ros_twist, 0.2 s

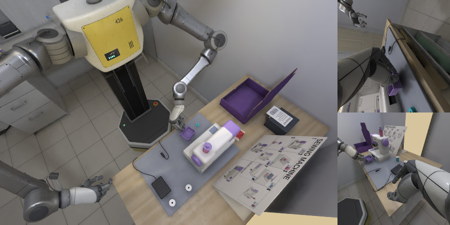R 516 -391 165, -35 48 -80, 81 59 -1, 17, tips 15 27 134, 16 74 135, 6 47 80, -11 43 71. L 514 61 52, 64 8 -76, -12 99 0, 0, tips 17 -41 134, 17 -62 135, 7 -47 72, -11 -44 63. Base. Camera 805 -187 901, -44 26 -86, 62 78 -8

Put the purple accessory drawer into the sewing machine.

right_twist: {linear: {x: 0.000, y: 0.000, z: 0.000}, angular: {x: 0.00, y: 0.00, z: 0.00}}
right_gripper: {position: 0.017}
right_thumb: {thumb_x: 0.000, thumb_y: 0.000, thumb_z: 0.000}
right_index: {index_x: 0.000, index_y: 0.000, index_z: 0.000}
right_middle: {middle_x: 0.000, middle_y: 0.000, middle_z: 0.000}
right_ring: {ring_x: 0.000, ring_y: 0.000, ring_z: 0.000}
left_twist: {linear: {x: 0.055, y: 0.069, z: -0.034}, angular: {x: -0.02, y: -0.07, z: 0.10}}
left_gripper: {position: 0.000}
left_thumb: {thumb_x: 0.000, thumb_y: 0.000, thumb_z: 0.000}
left_index: {index_x: 0.000, index_y: 0.000, index_z: 0.000}
left_middle: {middle_x: 0.000, middle_y: -0.001, middle_z: -0.009}
left_ring: {ring_x: 0.000, ring_y: -0.002, ring_z: -0.005}
cmd_vel: {linear: {x: 0.000, y: 0.000}, angular: {z: 0.00}}
